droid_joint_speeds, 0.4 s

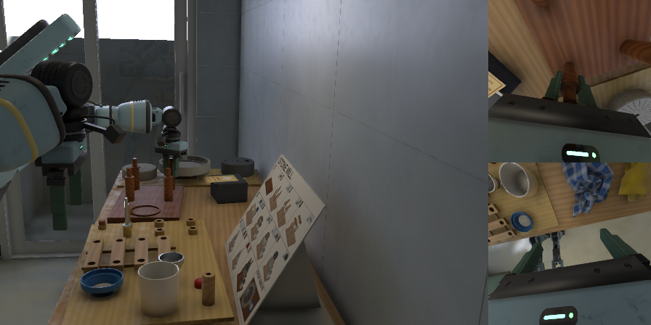R joints 141 67 -75 122 -63 114 -119, 372 -317 1078, -1 -1 -100, 1 -100 1, 110. L joints 124 70 -95 63 92 -90 -133, 515 618 881, -2 -1 -100, -81 58 1, 29. Torso joints 357. Base. Camera 562 -1108 1358, 12 96 -24, 99 -12 3

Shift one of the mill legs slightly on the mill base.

[0.00, 0.00, 0.00, 0.00, 0.00, 0.00, 0.00, 0.00, 0.00, 0.00, 0.00, 0.00, 0.00, 0.00, 0.00, 0.54, 0.000, 0.000, 0.000, 0.000]
